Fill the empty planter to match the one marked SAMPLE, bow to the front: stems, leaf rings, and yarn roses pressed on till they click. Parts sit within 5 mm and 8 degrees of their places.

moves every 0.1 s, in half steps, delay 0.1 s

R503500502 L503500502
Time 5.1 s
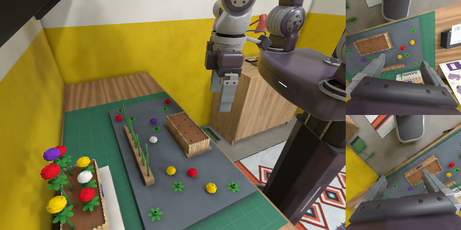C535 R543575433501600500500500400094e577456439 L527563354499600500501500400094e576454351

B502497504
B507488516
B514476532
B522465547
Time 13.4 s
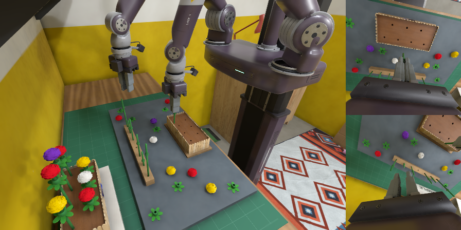C535 R452587406501600501591500459018e496484436 L504601401499600500542501409005e531479397

R488594478498462503500 L585530538
R495604492498464503500 L556536524
R498594499499470502500 L528530511
R499572502499476502500 L509516504500500500500
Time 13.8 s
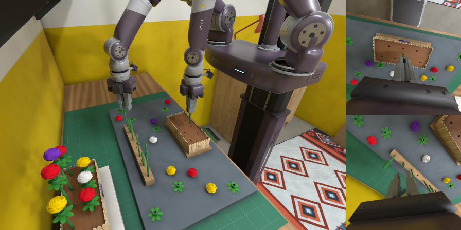C535 R450607403500600501599500484018e490500431 L516608406500600500542500409005e531482402

R502544501499484502500
Re498514499 Le491500503
hold
R500496500
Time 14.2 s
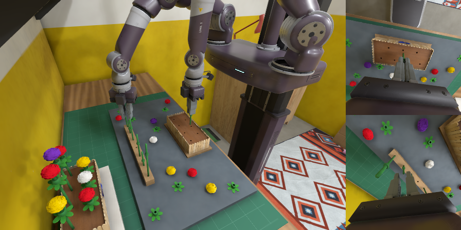C535 R450612403500600500600500491018e489503430 L516608406500600500542500409005e530483403

hold
hold
hold
R504512501 L507506504501500498500
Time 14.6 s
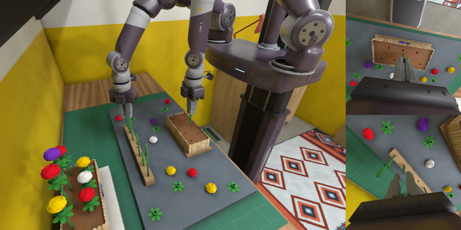C535 R450613403500600500600500490018e489504430 L516609406500600500541500409005e530483403

R506526499498500499500 L512514508
R506540499 L510518507501500498500
R503544499 L503516502
R503542499 L502520501
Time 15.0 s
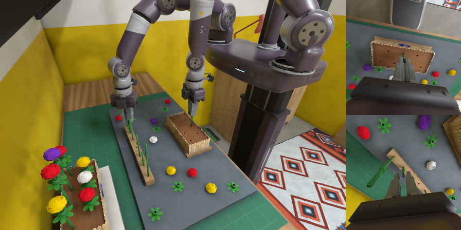C535 R450620403501600500600499490018e488510429 L517612407501600501541500409005e529486404

R503532499 L503524499
R503516499 L503526499
L502526501
L502520501
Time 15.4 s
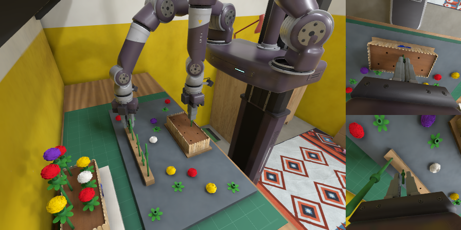C535 R450625403500600500600500490018e487514429 L517618407501600501541500409005e527491404

L503512499
L503504499
hold
hold
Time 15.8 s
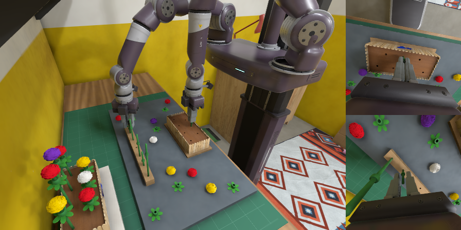C535 R450625403500600500600500490018e487514429 L517619407501600501541500409005e527493404

hold
L503498499
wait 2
R503498499499500502482 L502498501500500500513
hold
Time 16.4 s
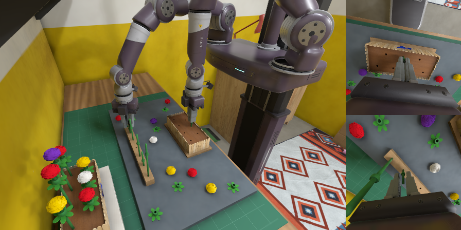C535 R450625403500600500600500490018e487514429 L517619407501600501541500409005e528493404

hold
hold
R502492501 L501492498
R502476501 L501476498
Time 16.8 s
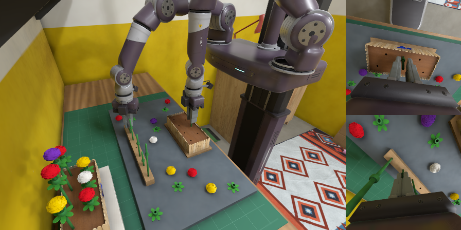C535 R451625403500600499600500490005e488513429 L517619407501600501541500409018e528492404

R504454501500502500500 L503458499
R507432500500512500500 L503444499
R517424504501522498500e508466505 L496442488e508448488
R532432509501528498500 L482454462498500499500
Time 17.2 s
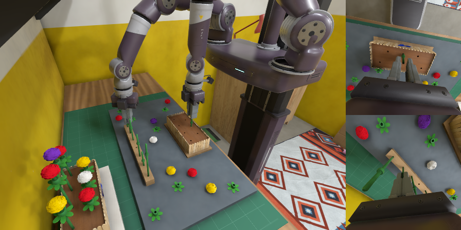C535 R451614403499600499599501485005e490503431 L517610407501600501541501409018e530483403

R547448512500534500500 L468470436
R561464513501536498500 L457480415
R571476515499536497500 L450484405
R578484520499536497500 L443488404
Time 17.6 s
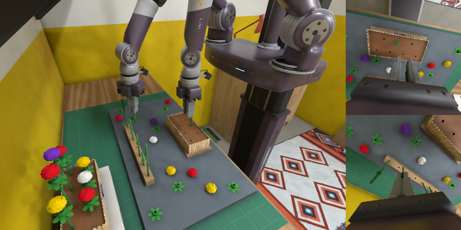C535 R461605405499600499592500462005e498491433 L510604393501600501542500409018e529480390

R586490522501536498500 L436488411
R592496524501536498500e526458489 L424488422e495510468
R596502524499536497500 L412488438
R596506524499536497500 L401490455498500503500
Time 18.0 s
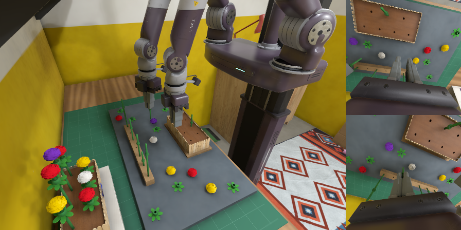C535 R479603410499600499579500439005e504483432 L495601376501600501541500409018e526483379

R593506525499536497500 L395492470
R593508525501536498500 L393494481
R593510525501536498500 L402500489
R588512522499536497500 L428510494
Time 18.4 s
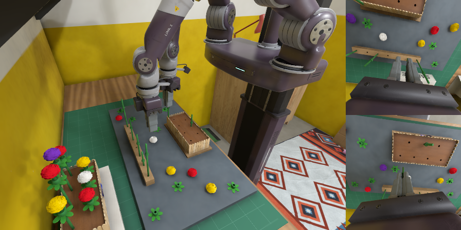C535 R497605415499600500561500421005e512480429 L473600370501600500542500409018e520494377

R576514519499532497500 L457514496499498502500
R553518513501524498500 L482510498
R529516507500516500500 L497504501499500502500
R511508502
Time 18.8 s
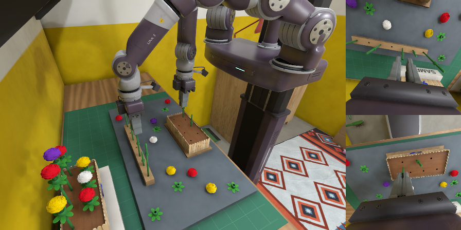C535 R511608418500600500544500410005e517482426 L465602369501600500542500409018e517500377

hold
R502498501
hold
hold
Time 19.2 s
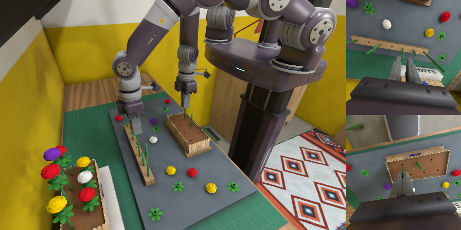C535 R511609419500600500542500409005e517482426 L465602369500600500542499409018e517500377

R506506506 L502510501502500501500
R508512510e506516509 L501524503e497512498
R507516507e505520508 L501538503
R504518505 L499544502
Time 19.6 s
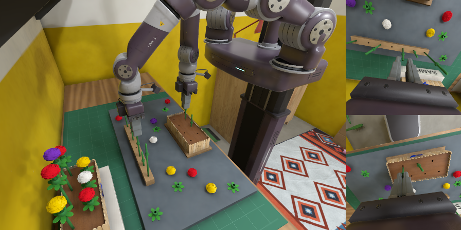C535 R512611420500600500542500409005e518484427 L465606369500600500542500409018e516503377

R502522501 L502542501
R501524498 L502530501
R502528501e488528482 L503518502e499514502
R502526501e484526480
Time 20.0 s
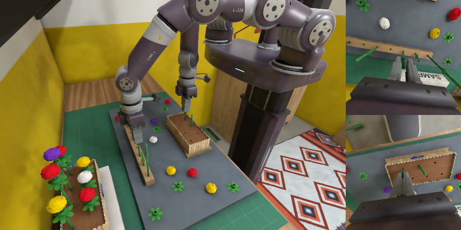C535 R512616420500600500542500409005e517489425 L465614369500600500542500409018e515509377

R501520498e488520485
R503512499e492514490 L503498499e502502501
R502504501
R502502501
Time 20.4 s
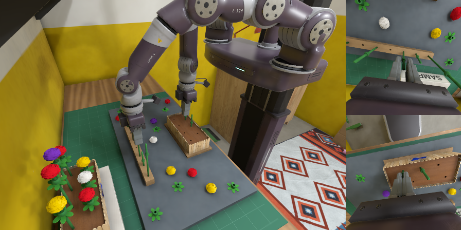C535 R512619420500600500542500409005e515492423 L465614369500600500542500409018e515509377

hold
hold
R502498501
hold
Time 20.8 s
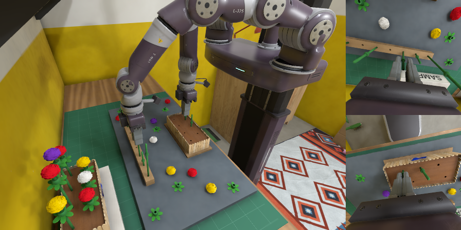C535 R512619420500600500542500409005e515492423 L465614369500600500542500409018e515509377

hold
hold
R502498501500500500513 L502498501500500500482
hold
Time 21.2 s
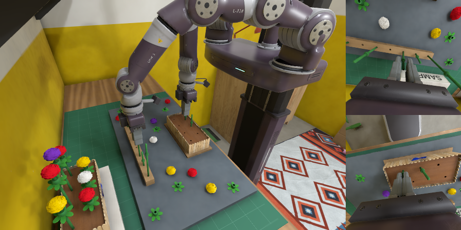C535 R512619420500600500542500409006e515492423 L465614369500600500542500409018e515509377

hold
hold
L502496501
R502486501 L502482501
R502466501 L503460502
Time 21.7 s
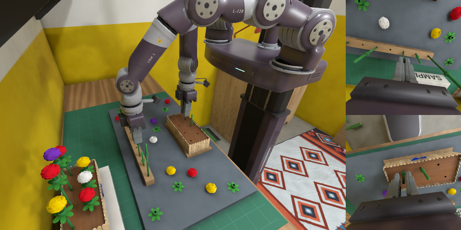C535 R512619420500600500542500409018e515491424 L465614369500600500542500409005e515508377

R502450501 L512430503
R499440502 L524408506
R476446504e487452516 L550410516500500500500e517448504
R445460505 L579430525
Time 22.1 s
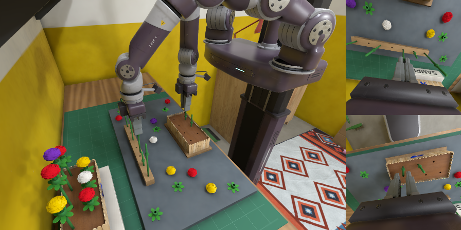C535 R511609420500600499542500409018e516481428 L468599370499600500542501409005e521493378

R416476505 L600454529
R398480503 L611472531
R392486501e471500522 L614488534e535434516
R391488491502500501500 L616498535e529444514
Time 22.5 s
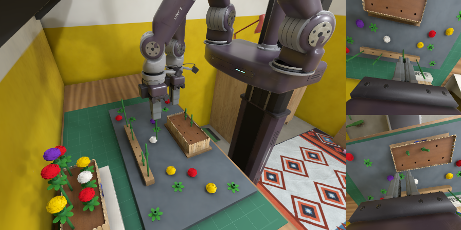C535 R494603420501600499542499409018e507479435 L488591376498600500542501409005e532477381

R396488473 L614510534
R402490456 L609524530
R413488436 L581532522
R424488422 L551538514
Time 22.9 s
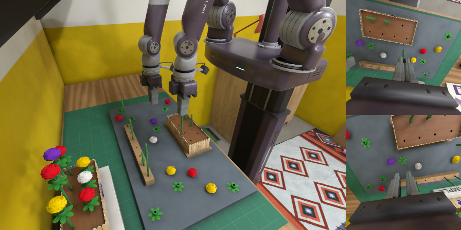C535 R472601413501600500542499409018e499484434 L510594382499600500542500409005e536472384

R431492415 L523528505
R439498415
R454506432 L503500502
R471514453 L503498502
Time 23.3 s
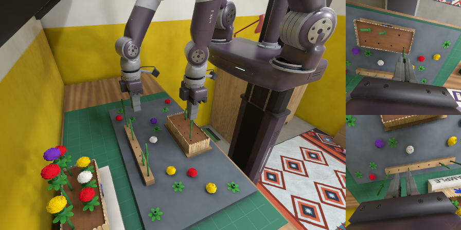C535 R458601396501600501542500409018e496495427 L514599383500600500542500409005e535474385

R486512477
R497506493
hold
hold
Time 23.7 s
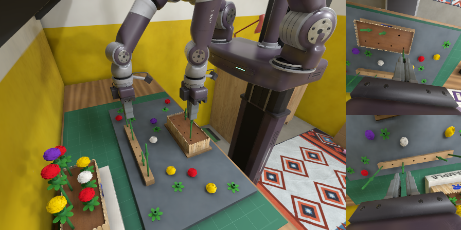C535 R456603392500600500542500409018e495498425 L514599383500600500542500409005e535474385

hold
hold
R502498501
R501498503 L501500503
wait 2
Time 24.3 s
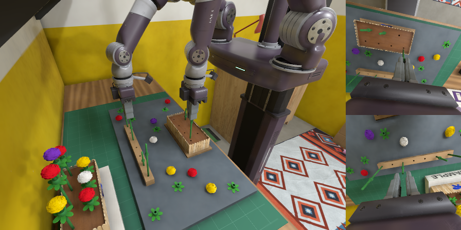C535 R455603392500600500542500409018e495498426 L514599383500600500542500409005e535475385

hold
R502510501 L506504502
R502526501 L509512501
R502540501502502501500 L506516502
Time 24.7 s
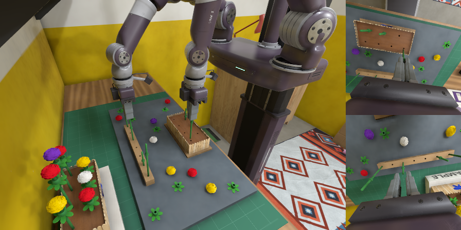C535 R455605392500600500542500409018e494501425 L515600384500600500542500409005e534476385

R502544501 L503518502
R502540501499500502500 L502522501
R502532501 L502526501
R502516501 L502526501
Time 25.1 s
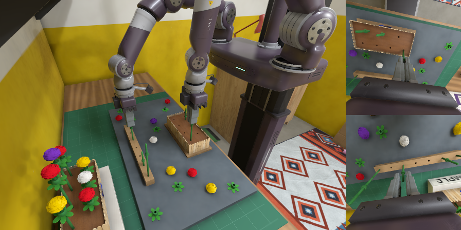C535 R455614392500600500542500409018e493507424 L515605384500600500542500409005e531480385

L502524501
R502498501 L502518501
L502514501
hold
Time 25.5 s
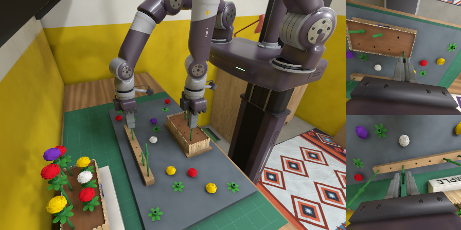C535 R455615392500600500542500409018e493508424 L515609384500600500542500409005e529484384

hold
hold
R502498501500500500482 L502500501500500500513
hold
hold
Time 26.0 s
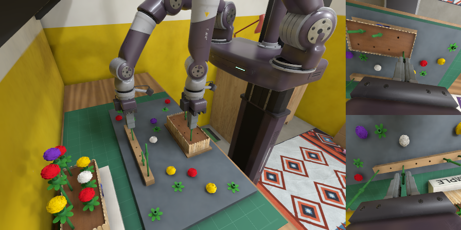C535 R455615392500600500542500409005e493508424 L515610384500600500542500409018e529484384

hold
R502486501 L502488501
R502466501 L502472501
R507440504 L502454501
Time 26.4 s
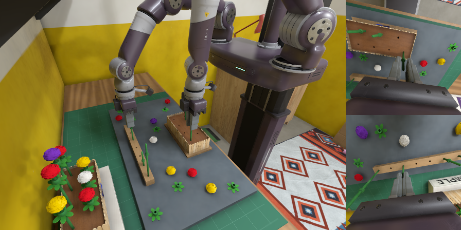C535 R455613392500600500542500409005e493505424 L514608384500600500542500409018e530482385

R517414511 L504444501
R537408524 L492446490
R562422540 L476456475
R582448553 L455468456
